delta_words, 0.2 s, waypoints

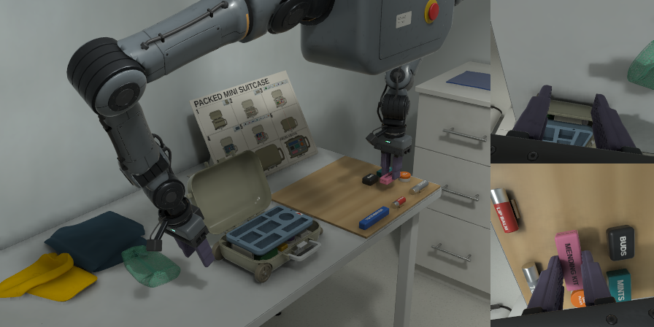R 400 815 1693, 0 100 1, -72 -1 70, 25. L -130 759 1195, 26 93 27, -73 0 69, 50. Base. Camera 877, -1 41 91, 100 4 0

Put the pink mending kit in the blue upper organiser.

R left 23 up 25 near 23 tipaway 0 close 6 L right 0 B500500500
